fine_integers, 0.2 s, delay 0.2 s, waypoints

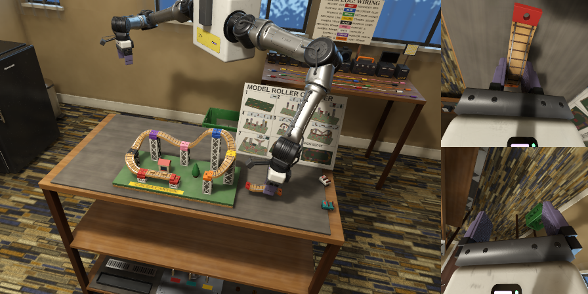R 386 -339 208, 0 0 -100, 0 -100 0, 94. L 240 688 55, 11 -10 -99, -70 -72 -1, 29. Base. Camera 851 1215 782, -48 -66 -58, -83 55 6
38552,-33907,20781,31413,10,1,9400,23955,68759,5450,28535,-11592,2254,2920,0,0,0

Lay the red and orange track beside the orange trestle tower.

38560,-33982,20711,31412,10,1,9400,26458,67104,15450,28476,-11411,2500,0,31,-37,-1
